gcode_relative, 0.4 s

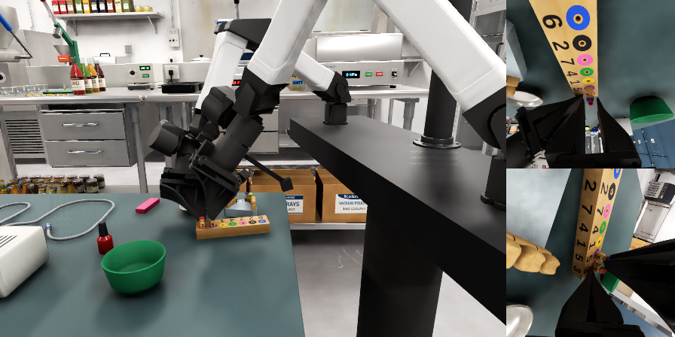R 445 -5 30, 10 84 -54, -11 55 83, 0. L 421 18 50, 60 3 -80, -4 100 0, 18. Camera 417 633 325, -12 -95 -29, -99 13 -2

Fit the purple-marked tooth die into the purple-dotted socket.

T1 G91 G1 X-0.3 Y0.4 Z-1.1 A0.3 B-0.3 C0.3 S0.0
T2 G91 G1 X-0.5 Y-0.5 Z-3.3 A-0.2 B0.2 C-0.1 S12.8
